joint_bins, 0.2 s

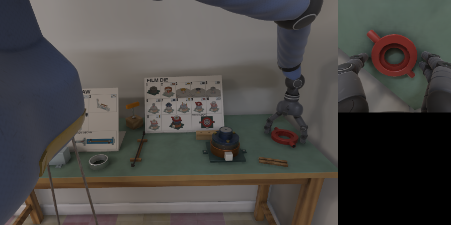R joints 78 52 -122 42 -54 23 36, 782 -826 847, 0 0 -100, 57 82 0, 139, tips 0 -82 176, 15 80 178, -15 80 178. Torso joints 914. Base. Camera -254 -434 1410, 90 15 -41, 15 -99 -4

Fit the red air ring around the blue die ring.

128 128 128 128 128 128 128 234 128 128 128 128 128 128 128 128 128 128 128 128 128
